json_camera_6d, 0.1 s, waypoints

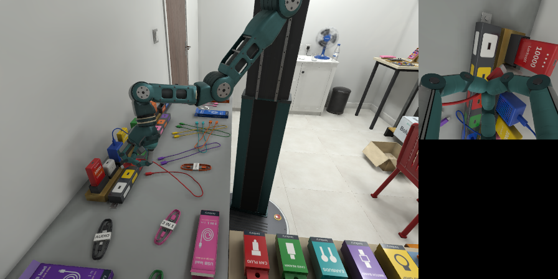R -266 79 746, -50 78 39, -81 -58 12, 0, tips 0 -9 136, 5 3 135, -9 5 137. Base. Camera 580, 1 -85 -53
{"arm": {"position": [-0.266, 0.079, 0.746], "rotation": [-0.319, 0.251, -0.914, -0.806, -0.579, 0.123], "gripper": 0.000, "thumb": [0.000, -0.009, 0.136], "index": [0.005, 0.003, 0.135], "middle": [-0.009, 0.005, 0.137]}, "base": [0.000, 0.000, 0.000]}

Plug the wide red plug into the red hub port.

{"arm": {"position": [-0.274, 0.071, 0.753], "rotation": [0.173, 0.340, -0.925, -0.901, -0.324, -0.288], "gripper": 0.000, "thumb": [0.000, 0.003, 0.127], "index": [-0.008, -0.004, 0.124], "middle": [0.006, -0.004, 0.123]}, "base": [0.000, 0.000, -0.001]}
